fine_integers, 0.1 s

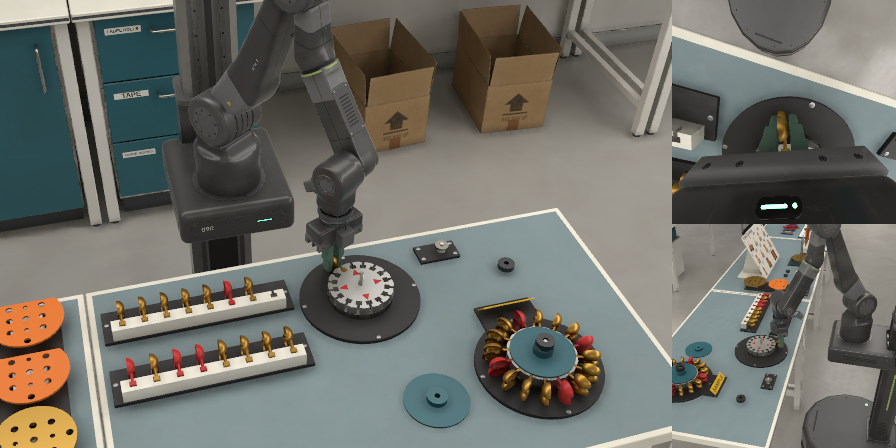R 386 153 24, -1 -1 -100, -39 92 0, 14. Base. Camera 1700 -256 1313, -72 23 -65, 27 96 3
38645,15312,2370,6243,-30629,72,1350,0,0,0

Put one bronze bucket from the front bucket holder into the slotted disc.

38656,15345,2401,6290,-30644,43,2850,-1,2,0
